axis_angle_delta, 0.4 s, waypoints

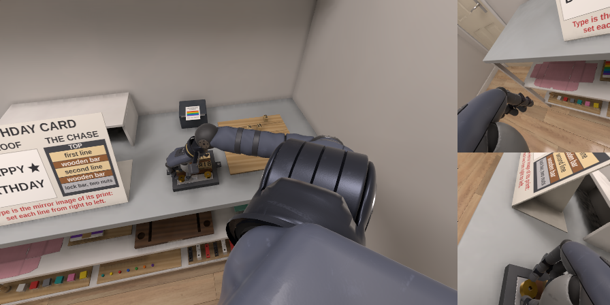R 449 -366 36, -1 1 -100, 93 36 0, 10, tips 15 29 124, 16 64 126, 7 45 64, -10 42 57, -22 41 51. L 611 227 99, 0 0 -100, -100 0 0, 96, tips 15 12 123, 21 -106 124, 4 -106 125, -13 -107 122, -28 -104 102. Base. Head -60 48. Camera 89 -69 655, 33 -58 -75, -87 -50 0

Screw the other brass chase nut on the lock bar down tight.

right position: -0.1 -0.1 0.0; rotation: -0.02 0.01 -1.00 45.2; gripper: 0.0; thumb: 0.2 0.6 -0.1; index: 0.1 -0.7 -0.2; middle: 0.0 0.0 0.0; ring: 0.0 0.0 0.0; little: 0.0 0.0 0.0
left position: 0.0 0.1 0.0
base: 0.0 0.0 0.0
head: 0.1 0.0
